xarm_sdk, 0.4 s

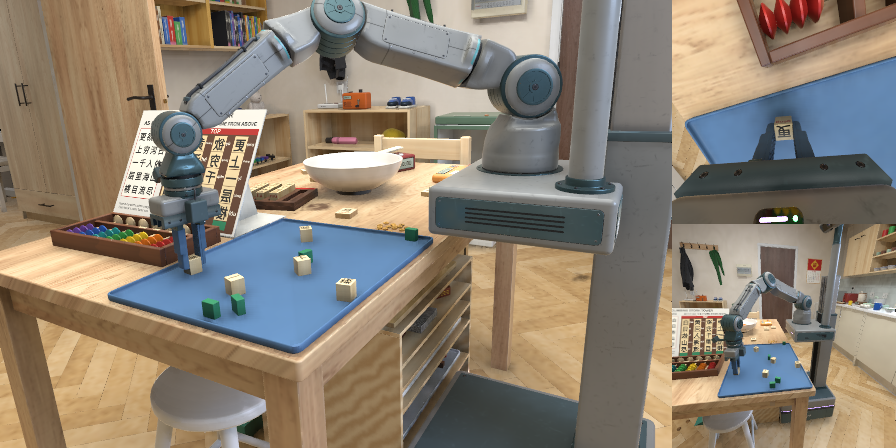R 514 470 30, 1 1 -100, -20 -98 -1, 23. Base. Camera -159 1058 334, 51 -81 -28, -85 -52 -5
arm.set_servo_cartesian([514.4, 470.3, 30.0, -179.5, -0.4, -11.6])
arm.set_gripper_position(177)
base.move(0.0, 0.0, 0.0)

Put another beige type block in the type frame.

arm.set_servo_cartesian([514.6, 469.0, 45.5, -179.6, -0.3, -11.6])
arm.set_gripper_position(123)
base.move(0.0, 0.1, 0.0)
